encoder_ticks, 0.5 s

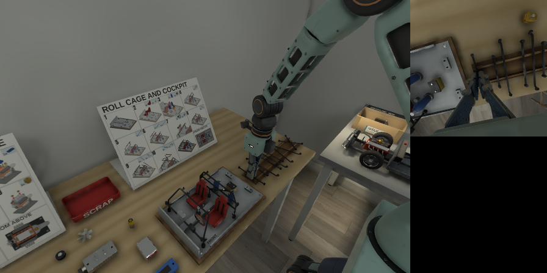R joints 5 36 -8 119 10 26 -21, 440 -89 31, 0 -1 -100, 1 -100 1, 3. Torso joints 344. Base. Camera 170 442 596, 57 -58 -59, -69 -72 4
2109,2455,1958,3400,2160,2344,1807,3,344,0,0,2048

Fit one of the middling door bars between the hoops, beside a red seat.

2097,2396,1948,3402,2140,2399,1773,0,343,0,0,2048
